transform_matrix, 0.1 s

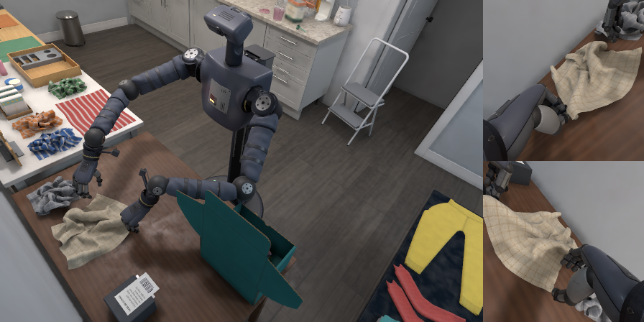R 691 -113 70, -1 3 -100, 90 43 0, 52, tips 15 13 124, 21 80 125, 3 80 126, -13 80 121, -28 82 109. L 654 128 63, -1 -5 -100, -98 19 0, 0, tips 15 -42 121, 21 -48 125, 5 -41 122, -12 -47 122, -28 -49 109. Base. Camera 868 768 1057, -55 -44 -71, -70 71 11
right matrix: -0.434 0.901 -0.011 0.691 0.901 0.434 0.029 -0.113 0.031 0.002 -1.000 0.070; gripper: 0.052; thumb: 0.015 0.013 0.124; index: 0.021 0.080 0.125; middle: 0.003 0.080 0.126; ring: -0.013 0.080 0.121; little: -0.028 0.082 0.109
left matrix: -0.186 -0.982 -0.006 0.654 -0.981 0.186 -0.052 0.128 0.053 -0.004 -0.999 0.063; gripper: 0.000; thumb: 0.015 -0.042 0.121; index: 0.021 -0.048 0.125; middle: 0.005 -0.041 0.122; ring: -0.012 -0.047 0.122; little: -0.028 -0.049 0.109
base: 0.000 0.000 0.000

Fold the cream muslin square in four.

right matrix: -0.442 0.897 -0.012 0.690 0.896 0.443 0.029 -0.111 0.031 0.002 -1.000 0.070; gripper: 0.050; thumb: 0.015 0.014 0.125; index: 0.021 0.079 0.126; middle: 0.004 0.079 0.126; little: -0.028 0.081 0.109
left matrix: -0.172 -0.985 -0.006 0.650 -0.984 0.172 -0.051 0.132 0.051 -0.003 -0.999 0.063; thumb: 0.021 -0.072 0.103; index: 0.018 -0.024 0.112; middle: 0.005 -0.035 0.119; ring: -0.012 -0.048 0.122; little: -0.027 -0.049 0.109
